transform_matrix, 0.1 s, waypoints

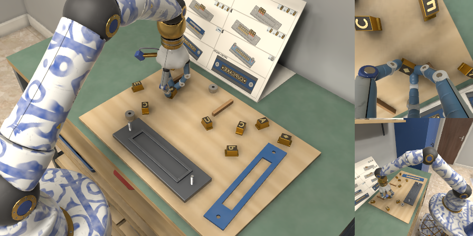R 568 230 37, 0 1 -100, 88 47 0, 18, tips 0 -34 147, 7 4 147, -7 4 147. Base. Camera 103 -476 778, 39 58 -72, 82 -58 -2
matrix: -0.472 0.881 -0.005 0.568 0.881 0.472 0.007 0.230 0.008 -0.001 -1.000 0.037; gripper: 0.018; thumb: 0.000 -0.034 0.147; index: 0.007 0.004 0.147; middle: -0.007 0.004 0.147
base: 0.000 0.000 0.000

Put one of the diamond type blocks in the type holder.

matrix: -0.477 0.879 -0.004 0.568 0.879 0.477 0.004 0.230 0.006 -0.002 -1.000 0.037; gripper: 0.003; thumb: 0.000 -0.027 0.145; index: 0.002 -0.001 0.143; middle: -0.004 0.000 0.144
base: 0.001 0.000 0.000
